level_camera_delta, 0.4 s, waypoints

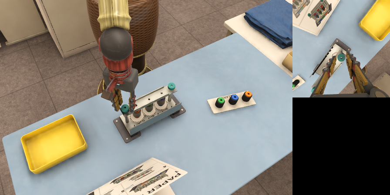R -75 670 428, 0 100 0, -94 0 35, 36. Base. Camera 817, 0 82 57, 100 0 0

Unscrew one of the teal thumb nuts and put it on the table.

R500500499499603500500
